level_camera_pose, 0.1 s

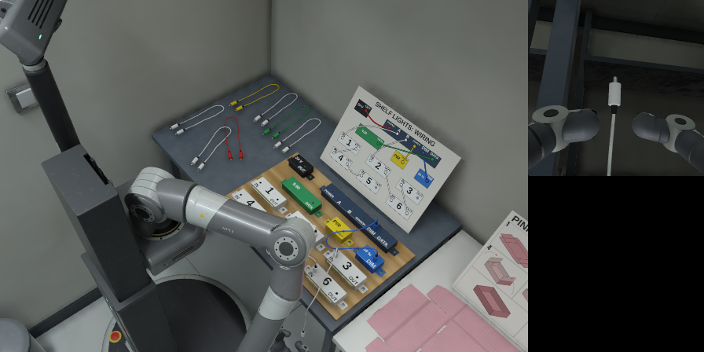R 90 1548 632, 54 64 55, -72 1 69, 27, tips 0 -26 158, 30 125 157, 0 24 160, -30 124 157. Base. Camera 2187, 0 76 64, 100 0 0
R523887408554564555428501569027t500500500i500500500m500500500r500500500 B500500500

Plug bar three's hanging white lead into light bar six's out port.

R526891412554565554428501570026i500501499
